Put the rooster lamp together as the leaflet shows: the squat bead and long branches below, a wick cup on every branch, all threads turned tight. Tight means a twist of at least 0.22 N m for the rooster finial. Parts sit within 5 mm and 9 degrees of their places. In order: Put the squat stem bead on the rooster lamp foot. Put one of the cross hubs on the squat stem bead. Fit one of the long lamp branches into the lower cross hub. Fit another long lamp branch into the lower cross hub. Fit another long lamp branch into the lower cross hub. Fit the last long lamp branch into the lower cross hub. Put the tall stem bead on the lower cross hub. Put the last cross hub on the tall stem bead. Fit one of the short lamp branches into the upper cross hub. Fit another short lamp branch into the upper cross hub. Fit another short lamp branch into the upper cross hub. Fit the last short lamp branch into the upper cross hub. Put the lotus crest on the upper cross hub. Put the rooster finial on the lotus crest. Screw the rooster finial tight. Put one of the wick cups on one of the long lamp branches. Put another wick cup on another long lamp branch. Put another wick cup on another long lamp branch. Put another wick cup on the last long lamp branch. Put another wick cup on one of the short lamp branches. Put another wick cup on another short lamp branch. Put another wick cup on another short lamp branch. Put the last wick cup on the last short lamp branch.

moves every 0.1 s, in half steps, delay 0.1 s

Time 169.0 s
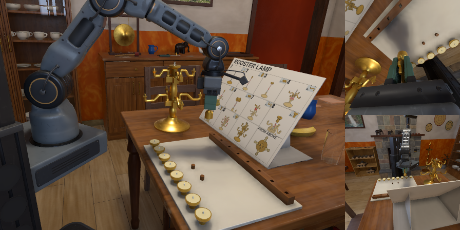C520 R533565447500600499491499400012e455484438

R486472537500464500500
R486472537500464500500
R486472537500464500500
R486472537502464500500
R486472537502464500500
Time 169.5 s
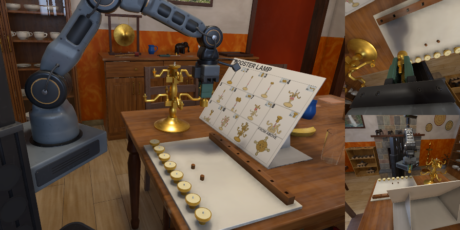C520 R530558457500600499526499403012e451482441

R486472537500464502500
R484472537500464500500
R484474537500464500500
R486474537500464500500
R486474537500464500500
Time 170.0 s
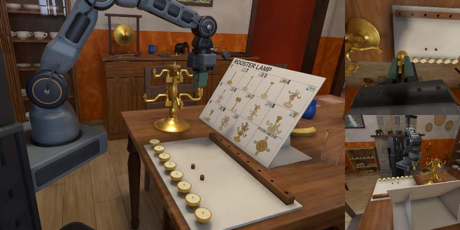C520 R526550467500600500558500418012e447480443

R484472537500464500500
R484472537500464500500
R484474537500464500500
R484474537500466500500
R484474537500466500500
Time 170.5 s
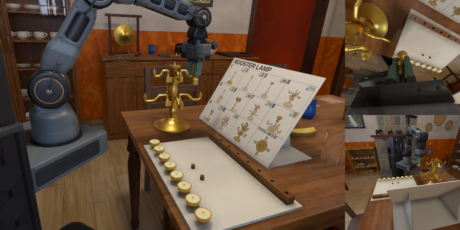C520 R521543478500600500584500446012e444479447

R484474537500464500500
R484474537500464500500
R484474539500464500500
R482476538500464500500
R482476536500464500500
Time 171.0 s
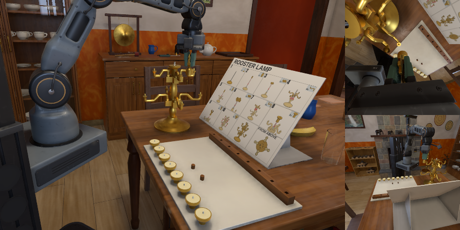C520 R518536488500600500597500474012e443479449

R482476536502464500500
R482476538502464502500
R482478538500464502500
R482478538500464500500
R482478538500464498500
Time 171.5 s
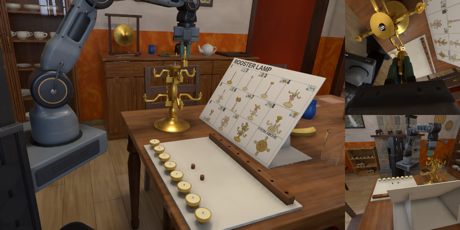C520 R513530498499600500600501509012e442479453

R480478538500464500500
R480482538500464500500
R480486538500464500500
R480488538500466500500
R483496533500470500500
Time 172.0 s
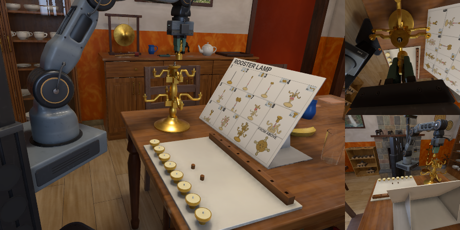C520 R508525509500600500590500543012e441480457

R488504523500476500500
R492508515502482500500
R495510510502486500500
R498506504500492500500
hold
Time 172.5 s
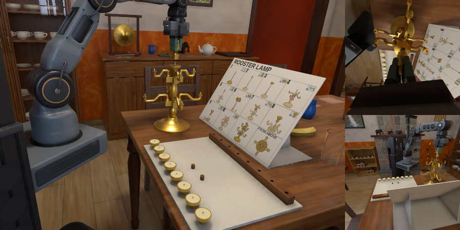C520 R505526515499600501579500561012e441481459

R500500500
hold
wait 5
R498502500
R498506500
R500506500
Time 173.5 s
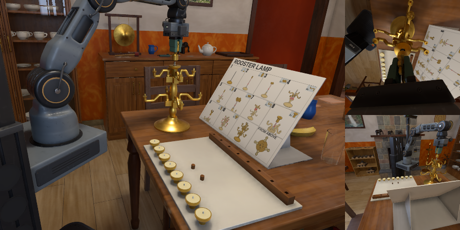C520 R504527515499600500578500562012e441481460

R500506500
R500508500
R500510500
R500510500
R500510500
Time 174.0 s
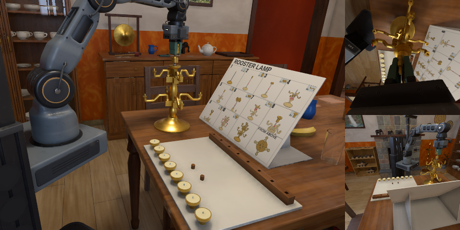C520 R504530515499600500578500562012e441481460

R498508500
R498506500
R500502500
hold
hold
R500500500500544500500
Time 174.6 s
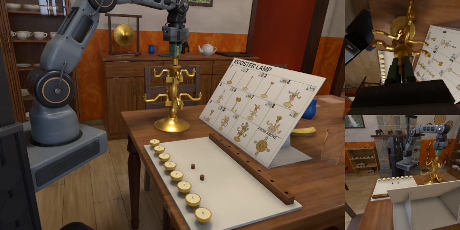C520 R504532515499600500578500562012e441481460

R500500500500590500500
R500500500500604502500
R500500500500604502500
R500500500500606502500
R500500500500606502500
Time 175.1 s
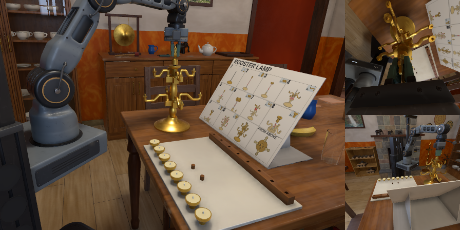C520 R504532515499600500600501494012e441481460

R500500500500606502500
R500500500500604502500
R498500500500604502500
R498500500500606502500
R498500500502606502500
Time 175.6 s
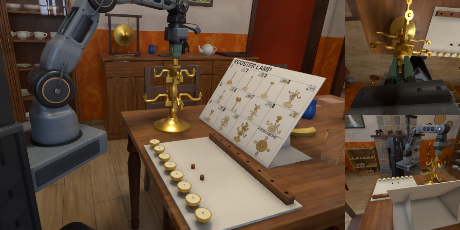C520 R504532515500600500548500413012e441481460

R498500500502606502500
R498500500502606502500
R498500500502604502500
R498500500502604502500
R498500500502606502500
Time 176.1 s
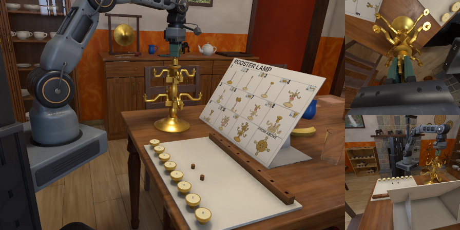C520 R504532515500600500444500417012e440481459

R498500500502606502500
R500498500502606502500
R500498500502606502500
R500498500504604502500
R500498500504604502500
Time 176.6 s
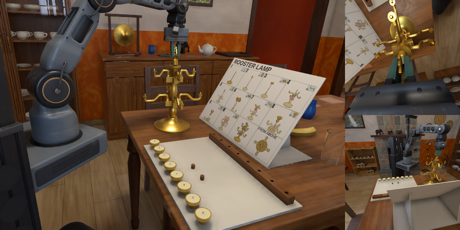C520 R504532515500600499400500494012e441481460

R500500500502598502540
R500500500502562502540
R500500500502522500540
R500500500502502500540
R500500500502498500540
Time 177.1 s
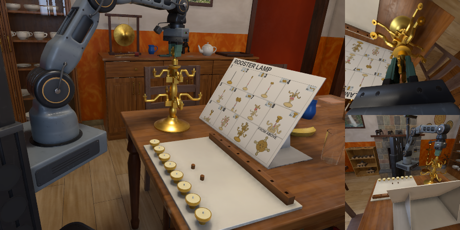C520 R504532515500600500418500558026e441481459

R500500500500500500540
R500500500500500500534
hold
hold
hold
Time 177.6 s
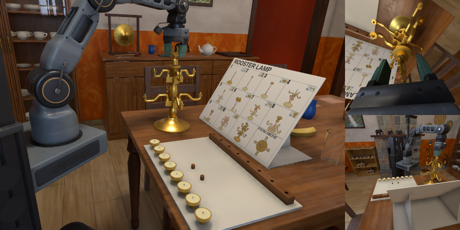C520 R504532515499600501418499557066e441481459

R500500500500492500500
R500500500500454500500
R500500500500414500500
R500500500500396500500
R500500500500392498500
